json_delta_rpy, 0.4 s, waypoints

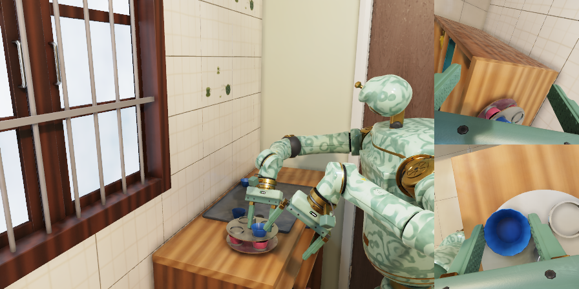R 512 94 89, 13 43 -89, 96 -28 0, 54. L 441 313 164, 56 -8 -82, 82 -12 57, 110. Base. Camera 505 1149 609, 13 -96 -23, -99 -13 -1

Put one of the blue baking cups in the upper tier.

{"right": {"position": {"x": 0.2, "y": -2.7, "z": 5.9}, "rotation": {"roll": 0.0, "pitch": 0.0, "yaw": -1.0}, "grip": 0.63}, "left": {"position": {"x": -0.1, "y": -0.2, "z": 0.1}}, "base": {"forward": 0.1, "left": 0.1, "turn_left": 0.0}}
